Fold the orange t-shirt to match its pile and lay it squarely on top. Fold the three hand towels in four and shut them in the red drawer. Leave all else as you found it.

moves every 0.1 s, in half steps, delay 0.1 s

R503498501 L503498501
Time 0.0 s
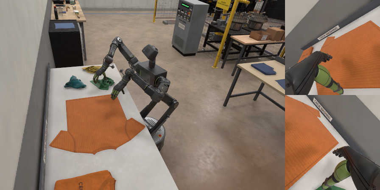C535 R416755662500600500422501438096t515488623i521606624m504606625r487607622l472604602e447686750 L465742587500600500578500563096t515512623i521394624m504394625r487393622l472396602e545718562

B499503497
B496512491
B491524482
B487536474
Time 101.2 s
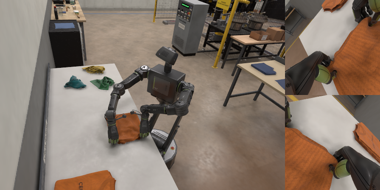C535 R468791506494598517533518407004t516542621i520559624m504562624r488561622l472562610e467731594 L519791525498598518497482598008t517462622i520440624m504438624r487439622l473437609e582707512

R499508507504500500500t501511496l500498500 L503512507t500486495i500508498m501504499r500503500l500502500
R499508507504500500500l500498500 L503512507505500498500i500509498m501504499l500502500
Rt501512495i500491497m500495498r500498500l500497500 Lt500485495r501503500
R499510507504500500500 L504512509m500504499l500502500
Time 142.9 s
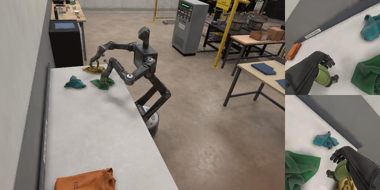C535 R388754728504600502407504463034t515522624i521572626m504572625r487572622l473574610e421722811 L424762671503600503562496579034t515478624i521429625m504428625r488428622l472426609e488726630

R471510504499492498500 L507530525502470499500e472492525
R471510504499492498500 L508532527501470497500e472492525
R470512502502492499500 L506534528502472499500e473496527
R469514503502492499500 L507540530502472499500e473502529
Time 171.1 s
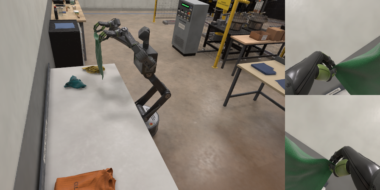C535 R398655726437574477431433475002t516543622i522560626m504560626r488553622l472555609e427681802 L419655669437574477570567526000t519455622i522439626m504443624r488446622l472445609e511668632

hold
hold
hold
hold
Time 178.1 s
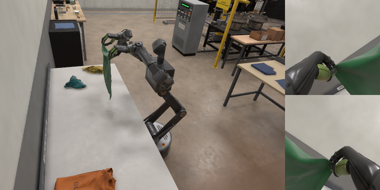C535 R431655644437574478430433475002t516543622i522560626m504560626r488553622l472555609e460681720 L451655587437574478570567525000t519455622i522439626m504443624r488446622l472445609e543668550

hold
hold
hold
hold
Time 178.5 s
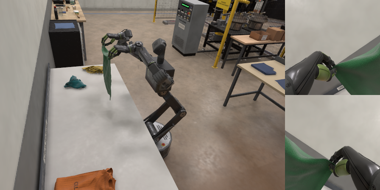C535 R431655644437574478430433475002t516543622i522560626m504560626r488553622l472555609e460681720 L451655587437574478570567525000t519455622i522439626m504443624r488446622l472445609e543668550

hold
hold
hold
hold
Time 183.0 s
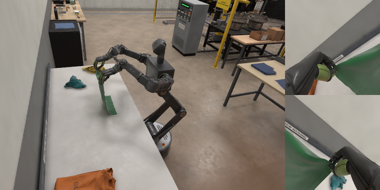C535 R415710639467594488412465468002t517542623i522559626m504559626r488552622l472554609e456697727 L435706580467594488588535532000t519457622i522440626m504444624r488447622l472445609e531685546

R457522486499500498500 L457522486
R459524487m501492497 L457524486500500500500m501504498r500501500l500501500
R459524487 L457524486e475512513
R457524486 L457524486e476510515
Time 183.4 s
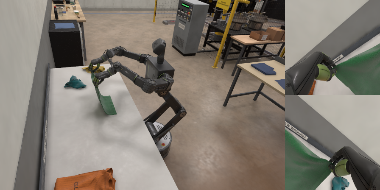C535 R404716635469594488411467467002t516542623i521559626m503559626r488551622l472553609e455700723 L423712576469594488589533533000t519456622i522440626m504444625r488448622l472446609e525688548

R457524486500500500500 L457524486500500500500
R457524486 L458524484
R459524485500500500500 L456522484
R459522485 L457522486500500500500
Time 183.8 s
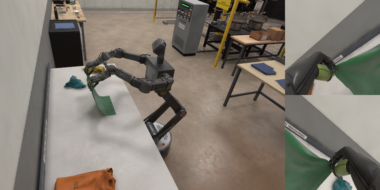C535 R394722631470595489411467467002t516542623i521559626m504559626r488551622l472553609e454703717 L414718572470595488589532533000t519456622i522440626m505444625r488448622l472446609e520691552

R459524485500500500500 L457522486
R457524486 L457524486
R457524486500500500500 L457524486500500500500
R457524486 L457522486
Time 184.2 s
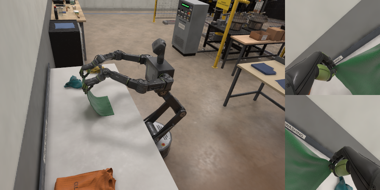C535 R384728628470595489411468467002t516542623i521559626m504559626r488551622l472553609e453706711 L404724569471595489589532533000t519456623i522440626m505444625r488448622l472446609e513695556

R459522487500500500500 L459522485500500500500
R467516489 L467518489e475510533
R478510490 L477512493
R492504497500502500500 L489500496501500502500
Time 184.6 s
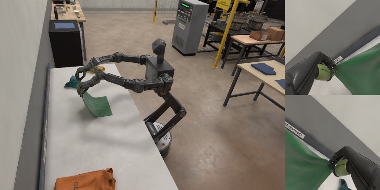C535 R375733625471595489411469467002t516542623i521559626m504559626r488551622l472553609e453708703 L395729566471595489589531533000t519457623i522440626m505444625r488448622l472446609e507698563

hold
hold
hold
R501498502
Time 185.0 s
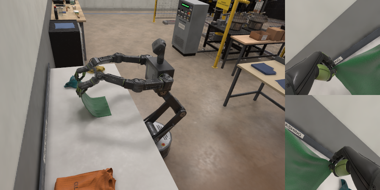C535 R375733624471595490411469467002t516542623i521559626m504559626r488551622l472553609e454709701 L394729565471595489589531533000t519457623i522440626m505444625r488448622l472446609e506699564

hold
hold
hold
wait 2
R503510503498500501500 L505512502
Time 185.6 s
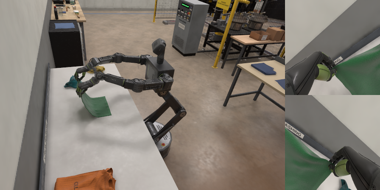C535 R374733624471595490411469467002t516542623i521559626m504559626r488551622l472553609e454709700 L394729565471595489589531533000t519457623i522440626m505444625r488448622l472446609e506699564

R505526502e497508503 L508528503
R507542501499500503500 L512546503499500503500
R510550502498500505500 L516556506498500505500
R511558506498500505500 L522560506498500505500
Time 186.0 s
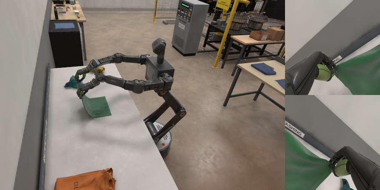C535 R375737624470595489411468468002t516542623i521559626m504559626r488551622l472553609e453710702 L395734566471595489589531533000t519457623i522440626m505444625r488448622l472446609e507701562

R514552507498500505500 L526556508498500505500
R521550508499500507500 L531552510499500507500
R529546511497500508500 L536550513499500507500
R537546514497500508500 L541550515497500508500
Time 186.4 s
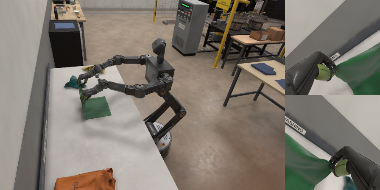C535 R377751625466593487412464468002t516542623i521559626m504559626r488551622l472553609e453718708 L399748567466593487587537532000t519456622i522440626m505444625r488448622l472446609e511707556

R541544515497500508500 L545548517497500508500
R544542516497500508500e505526535 L549546518497500508500e522526475
R545542517498500510500 L549546518497500508500
R545540517498500510500 L547544517497500508500
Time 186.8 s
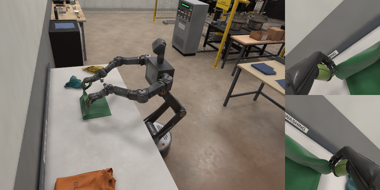C535 R384759628461591485415458469002t516542623i521559626m504559626r488551622l472553609e453725716 L407757570461591485585542531000t519456622i522440626m505444625r488448622l472446609e516713550

R544540516497500508500 L547542517498500510500i499514495
R541540515497500508500 L547544517498502510500
R542540516498500510500 L547542518497502508500
R547540517498500510500 L549542518497500508500e516532493
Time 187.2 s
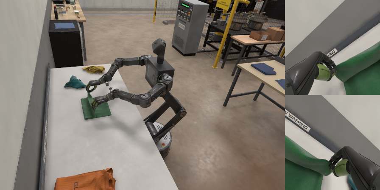C535 R394769632454587483418451470002t516542623i521559626m504559626r488551622l472553609e455733723 L418768574454587483582549530000t519456622i522440626m505443625r488448622l472446609e522721546

R547538517498500510500 L549540518498500510500e518530492
R547536517496500511500m501491496 L550540519498500510500e517534495
R546538519497500508500 L552542519497500508500e516536497
R547536518497500508500 L551538517497500508500e518534496
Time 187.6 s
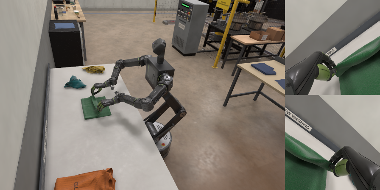C535 R404778636448583481422444472002t516543623i521559626m504559626r488551622l472553609e459740728 L428777578448583481578556529000t519456622i522440626m505443625r488448622l472446609e526728544

R547534517497500508500 L548538516497500508500e515534500
R539528514499500507500 L541530515497500508500e512528501
R529518511500500504500 L531520510
R516510506499500503500 L515510504
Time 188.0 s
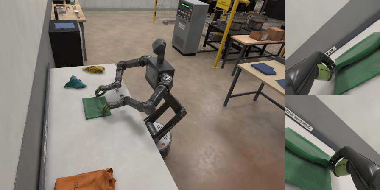C535 R412784639444580479425440473002t516543622i521559626m504559627r488551622l472553609e462746732 L437784581443580479575560528000t519456622i522440626m505443625r488448622l472446609e530735543

L505502502
hold
hold
hold
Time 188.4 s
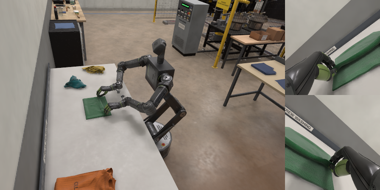C535 R415787640442579478426438473002t516543622i521559626m504559627r488551622l472553609e463747733 L440787582443579479574561527000t519456622i522440626m505443625r488448622l472446609e531736543

hold
hold
L500496500
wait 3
Rt501515494i500486495m500492496l500501500 Lt498489495i499513495r500499500l500499500
R503496501t500507498i500490497m500494497r500503500l500503500 L503498501t497496498i499509497m500502499r500497500l500497500
R503496503t499495501i500498498m500499498r500508500l500506500 L503496503t496507501i499503498m500498500r500493500l501494500
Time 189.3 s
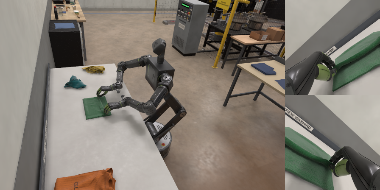C535 R415787640442579478426438473002t516543623i522559626m503559626r488551622l472553609e463747733 L439786582443579479574561527000t519456622i522440626m505443625r488448622l472446609e531736543

Rt499492502i499500499m501500499r500508500l500507500 L505496502t496510502i500501499m499497500r500493500l501494500
R503498501t499492501m501500499r500506500l500506500 Lt496509502m499497501l500494500
Rt499494501 Lt498506502
R503498501t499495500i500503500m500503500r500504500l500504500 Lt500504500i500497500m500497500r500496500l499496500
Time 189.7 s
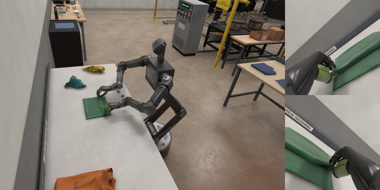C535 R415786640442579478426438473010t515534624i521559625m504559625r488559621l472561609e463747733 L440786582443579479574561527010t515466624i521441625m504440625r488441622l473439609e531736543

Rt500498500 L503498501l500497500
R503496503
Rl500501500
R503498501t500498500i500503500m500503500r500503500l500503500 Lt500503500i500497500m500497500r500498500l500497500
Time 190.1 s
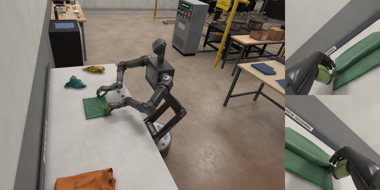C535 R415786640442579479426438473016t515531624i521562625m504562625r488563621l472564609e463747733 L440786583443579479574561527015t515468624i521438625m504438625r488437622l473435609e531736543

L503496501
R504498500r500502500
hold
Rt500497500i500503500m500503500r500502500l500503500 L503498501t500503500i500497500m500497500r500497500l500497500
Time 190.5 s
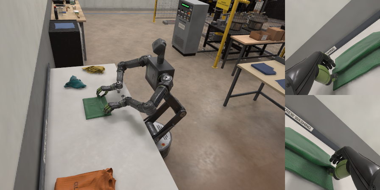C535 R415786640442579478426438473020t515529624i521565625m504565625r487565621l472567609e463747733 L440786583443579479574561527021t515471624i521436625m504435625r488435622l472433609e531736543

hold
R503496501i500502500m500502500r500502500 L503498501l500498500
hold
R505498502 L508498503
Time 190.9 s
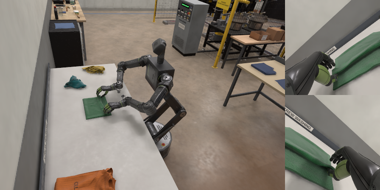C535 R416786640442579478426438473026t514527624i521567625m504567625r487568621l472570609e463747733 L440786583443579479574561527026t515474624i521433625m504432625r488433622l472430609e531736543

R512500503 L513500505
R523502507 L521502508
R531504510e503502507 L531502510
R536502513t501499500i500501500m500501500r500501500l500501500e504500509 L538500512t500501500i500499500m500499500r500499500l500499500
